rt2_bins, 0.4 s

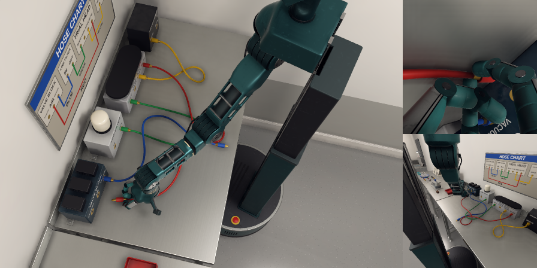R 328 498 9, 51 36 -78, 63 45 63, 19, tips 0 29 105, 11 6 150, -11 6 150. Base. Camera -40 755 1440, 16 -40 -90, -88 -47 5

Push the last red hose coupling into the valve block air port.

0 128 128 149 133 130 124 247 128 128 128 128 128 128 128 128 128 128 128 128
